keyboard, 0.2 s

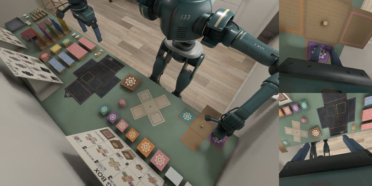R -268 424 583, 0 100 0, -74 0 67, 110. L 360 808 188, 3 100 2, 69 -3 73, 31. Base. Camera 1643, -7 87 49, 100 8 0

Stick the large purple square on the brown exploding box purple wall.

L> d2 f2 w3 i1 l1 z4
